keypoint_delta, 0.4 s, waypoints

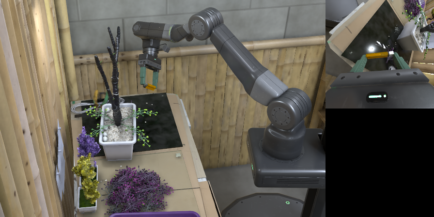R -61 1082 1654, -5 70 -71, -55 -61 -57, 79. Base. Camera 1906, 0 59 81, 100 0 0

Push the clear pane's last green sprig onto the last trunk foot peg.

R492497498452507511569495490 B500500500
